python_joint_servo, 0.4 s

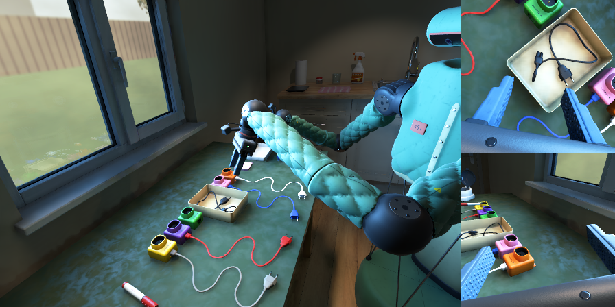R joints -12 46 27 131 -114 37 -23, 652 -491 203, 94 34 -7, 34 -89 31, 110. L joints 80 13 -71 94 -123 100 71, 828 -135 195, 41 -1 -91, -2 -100 0, 58. Torso joints 528. Camera 979 651 603, -16 -90 -40, -97 22 -9
right.servo_j([-0.205, 0.807, 0.470, 2.279, -1.996, 0.645, -0.410])
right.gripper.move(0.110)
left.servo_j([1.405, 0.233, -1.245, 1.642, -2.139, 1.740, 1.242])
left.gripper.move(0.058)
torso.move(0.528)

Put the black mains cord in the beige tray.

left.servo_j([1.405, 0.233, -1.240, 1.644, -2.134, 1.740, 1.244])
left.gripper.move(0.061)
